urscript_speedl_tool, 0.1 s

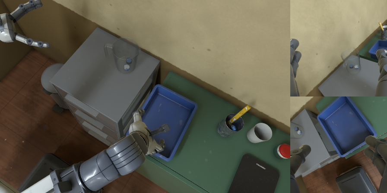R 54 709 196, 28 84 47, 49 29 -82, 93, tips 0 -58 146, 12 53 147, -12 53 147. L -321 650 544, 96 7 27, 23 33 -91, 126, tips 0 75 145, 12 -74 147, -12 -74 147. Camera 1006, 5 92 40, 100 -5 0

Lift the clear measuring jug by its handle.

speedl(in_tool([-0.001, -0.177, 0.158, 0.15, 0.17, -0.32]), a=5) # right
rq_move(99) # right
set_thumb([0.000, 0.028, 0.002]) # right
set_index([0.000, -0.024, 0.002]) # right
set_middle([0.000, -0.024, 0.002]) # right
speedl(in_tool([0.000, 0.000, 0.000, 0.00, 0.00, 0.00]), a=5) # left
rq_move(0) # left
set_thumb([0.000, 0.000, 0.000]) # left
set_index([0.000, 0.000, 0.000]) # left
set_middle([0.000, 0.000, 0.000]) # left
